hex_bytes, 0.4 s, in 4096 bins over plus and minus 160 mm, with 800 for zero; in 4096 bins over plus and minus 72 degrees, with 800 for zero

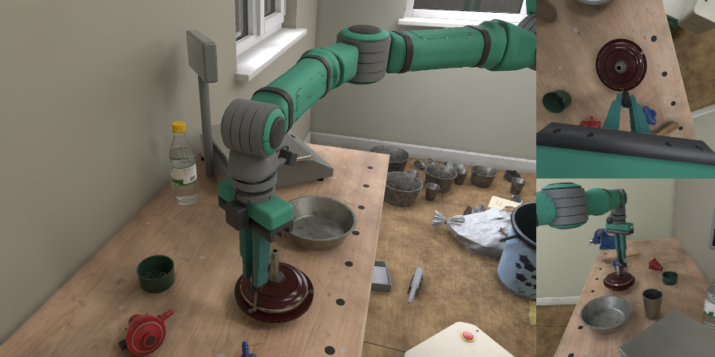R -19 504 545, 0 100 0, 66 0 -75, 17. Camera 637, 0 50 87, 100 -1 0

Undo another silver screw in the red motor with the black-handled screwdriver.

7FA8247FA7FD802CC6EFA
